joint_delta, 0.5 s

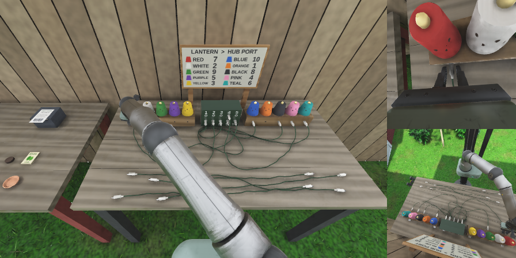R joints -42 68 -12 45 7 40 38, 698 478 48, 42 20 -89, 1 -98 -21, 22. Torso joints 491. Base. Head 0 46. Camera 13 150 704, 70 0 -72, 0 -100 0

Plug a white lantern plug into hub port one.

R494424519606496473459500 B500500500
